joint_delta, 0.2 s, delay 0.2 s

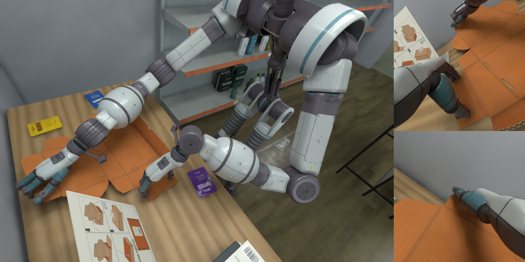R joints 66 13 -50 64 5 -40 43, 966 -15 813, 37 6 -93, 92 14 38, 0, tips 84 118 98, 33 102 129, 7 105 138. L joints 36 31 -36 117 8 -84 48, 625 134 802, 0 0 -100, -100 -8 0, 94, tips 21 -1 154, 30 -114 155, 6 -115 154. Torso joints 503. Base. Camera 804 499 1562, -46 -51 -73, -83 54 14

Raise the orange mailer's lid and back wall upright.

R491558500644521414506500t500500499i500499500m500500500 L502498499491510498496503t501502500i500499500m500500501 B500500500
